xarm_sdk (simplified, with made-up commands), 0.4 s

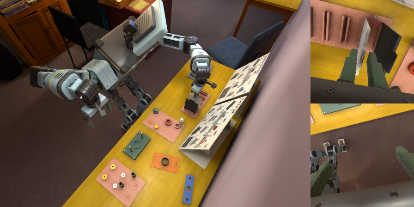R 318 -467 333, 0 0 -100, 0 -100 0, 110. L 605 62 152, 0 0 -100, 0 -100 0, 18. Base. Camera 811 -670 1112, -34 45 -83, 81 58 -1
right.set_servo_cartesian([317.5, -466.6, 333.1, -180.0, 0.0, -0.1])
right.set_gripper_position(850)
left.set_servo_cartesian([604.9, 61.7, 151.8, 179.8, 0.0, 0.2])
left.set_gripper_position(141)
base.move(0.0, 0.0, 0.0)

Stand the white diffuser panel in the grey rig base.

left.set_servo_cartesian([604.9, 61.6, 141.2, 179.8, 0.1, 0.2])
base.move(-0.1, 0.0, 0.0)
